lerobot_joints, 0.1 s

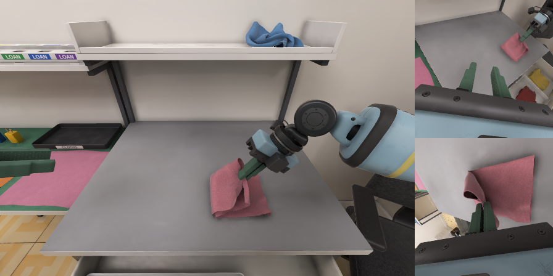R joints 120 42 -79 99 106 -69 53, 546 -96 197, 0 57 -82, 3 -82 -56, 3. L joints 106 95 -53 135 108 -41 -5, 461 284 332, 61 -61 -51, -70 -71 1, 30. Torso joints 261. Base. Head 0 36. Camera 245 0 536, 81 0 -59, 0 -100 0
{"right_j1.pos": 119.6, "right_j2.pos": 42.0, "right_j3.pos": -79.2, "right_j4.pos": 99.5, "right_j5.pos": 105.8, "right_j6.pos": -68.5, "right_j7.pos": 52.6, "right_grip.pos": 3, "left_j1.pos": 105.6, "left_j2.pos": 95.4, "left_j3.pos": -53.2, "left_j4.pos": 134.6, "left_j5.pos": 108.0, "left_j6.pos": -41.0, "left_j7.pos": -5.3, "left_grip.pos": 27, "t1.pos": 261.0, "forward.pos": 0.0, "left.pos": 0.0, "turn_left.pos": 0.0, "pan.pos": -0.1, "tilt.pos": 36.0}

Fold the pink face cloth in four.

{"right_j1.pos": 116.3, "right_j2.pos": 45.1, "right_j3.pos": -77.7, "right_j4.pos": 99.8, "right_j5.pos": 107.7, "right_j6.pos": -66.3, "right_j7.pos": 48.9, "right_grip.pos": 0, "left_j1.pos": 105.5, "left_j2.pos": 95.3, "left_j3.pos": -53.2, "left_j4.pos": 134.6, "left_j5.pos": 107.9, "left_j6.pos": -41.0, "left_j7.pos": -5.2, "left_grip.pos": 27, "t1.pos": 261.0, "forward.pos": 0.0, "left.pos": 0.0, "turn_left.pos": 0.0, "pan.pos": -0.1, "tilt.pos": 36.0}
